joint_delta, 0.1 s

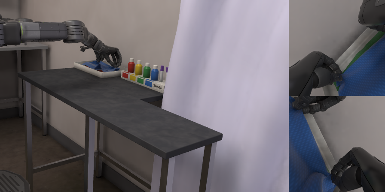R joints 101 11 -108 58 40 -54 53, 765 -111 51, 34 -39 -86, 93 24 26, 0, tips 14 38 123, 21 50 125, 5 48 123, -12 47 122, -28 49 109. L joints 92 6 -77 38 60 -53 21, 768 66 52, 10 3 -99, -97 24 -9, 0, tips 17 -47 125, 21 -61 125, 3 -52 127, -13 -49 122, -27 -51 109. Torso joints 192. Base. Camera -440 -1618 445, 66 69 -28, 73 -68 7

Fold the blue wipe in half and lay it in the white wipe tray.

R494492503475509512486500t502510496i499490496m500500500l500500500 L498485504466507511480500t500484494i499506498m501509496r500500500l500500500 B500500500
